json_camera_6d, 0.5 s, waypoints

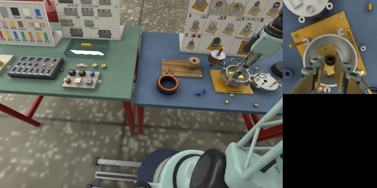R 556 -130 729, -1 53 85, -57 70 -44, 24. Base. Camera 1443, 0 -53 -85
{"arm": {"position": [0.556, -0.130, 0.729], "rotation": [0.824, 0.485, -0.292, -0.566, 0.698, -0.439], "gripper": 0.024}, "base": [0.000, 0.000, 0.000]}

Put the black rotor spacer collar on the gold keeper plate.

{"arm": {"position": [0.555, -0.128, 0.733], "rotation": [0.825, 0.484, -0.291, -0.565, 0.699, -0.438], "gripper": 0.014}, "base": [0.000, 0.000, 0.000]}
